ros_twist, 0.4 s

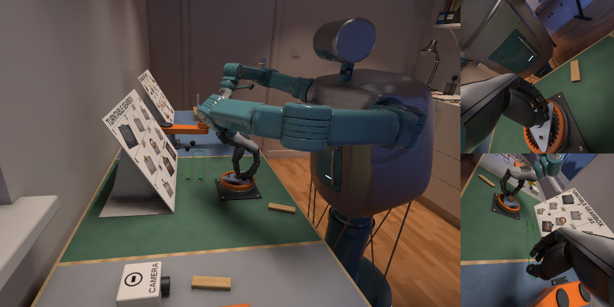R 501 -250 133, 0 0 -100, 63 78 0, 17, tips 15 31 125, 24 62 125, 6 63 125. L 475 81 71, 1 1 -100, 97 25 1, 22, tips 16 -28 125, 25 -63 126, 6 -66 126. Base. Camera 658 800 440, -17 -91 -38, -99 17 5

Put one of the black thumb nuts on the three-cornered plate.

right_twist: {linear: {x: 0.000, y: 0.000, z: 0.000}, angular: {x: 0.00, y: 0.00, z: 0.00}}
right_gripper: {position: 0.017}
right_thumb: {thumb_x: 0.000, thumb_y: 0.000, thumb_z: 0.000}
right_index: {index_x: 0.000, index_y: 0.000, index_z: 0.000}
right_middle: {middle_x: 0.000, middle_y: 0.000, middle_z: 0.000}
left_twist: {linear: {x: 0.002, y: -0.001, z: 0.003}, angular: {x: 0.01, y: -0.01, z: 2.08}}
left_gripper: {position: 0.025}
left_thumb: {thumb_x: 0.001, thumb_y: 0.003, thumb_z: -0.001}
left_index: {index_x: -0.001, index_y: -0.005, index_z: 0.000}
left_middle: {middle_x: 0.000, middle_y: 0.002, middle_z: -0.002}
cmd_vel: {linear: {x: 0.000, y: 0.000}, angular: {z: 0.000}}
